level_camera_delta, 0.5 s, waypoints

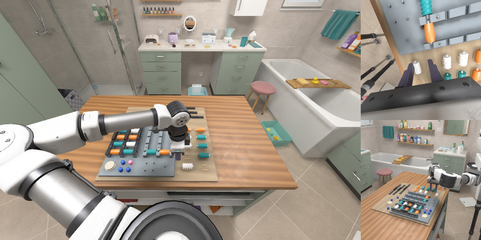R -9 496 304, 0 100 -1, -1 1 100, 36. Base. Camera 589, 0 70 71, 100 0 0

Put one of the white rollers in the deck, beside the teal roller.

R542525475
